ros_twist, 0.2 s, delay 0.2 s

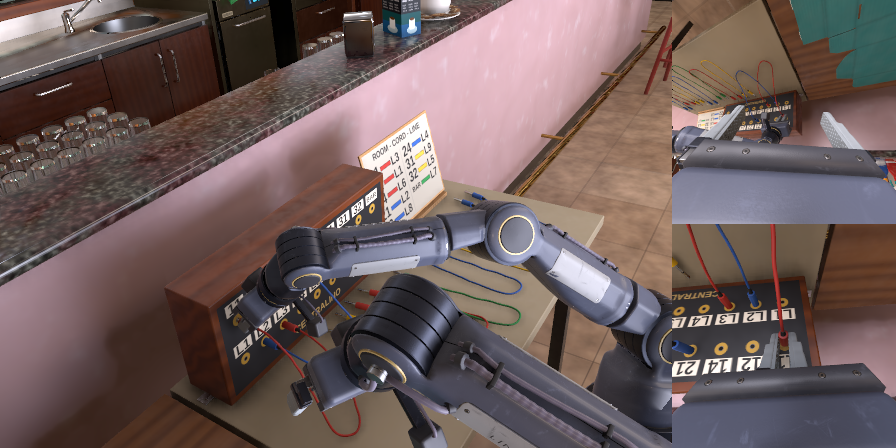R 622 182 175, 61 -1 -79, 0 100 -1, 12. L 312 332 326, 53 -28 -80, 47 88 0, 110. Base. Camera 2 719 832, 53 -68 -51, -81 -57 -8

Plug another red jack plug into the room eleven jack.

right_twist: {linear: {x: 0.020, y: 0.002, z: 0.000}, angular: {x: 0.00, y: -0.02, z: 0.00}}
right_gripper: {position: 0.000}
left_twist: {linear: {x: -0.002, y: 0.000, z: 0.001}, angular: {x: 0.00, y: 0.00, z: 0.00}}
left_gripper: {position: 0.110}
cmd_vel: {linear: {x: 0.000, y: 0.000}, angular: {z: 0.00}}
